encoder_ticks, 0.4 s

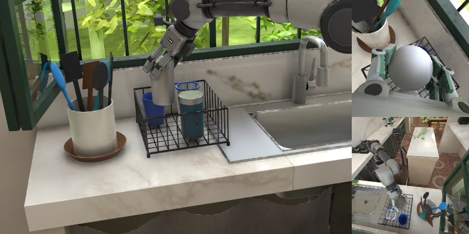R joints -46 35 60 -2 48 2, 875 445 221, 44 43 -79, 70 -72 0, 68. Camera -368 633 609, 90 -16 -40, -20 -98 -5
1527,2442,2727,2031,2591,2071,68

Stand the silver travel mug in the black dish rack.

1526,2451,2842,2026,2468,2077,54
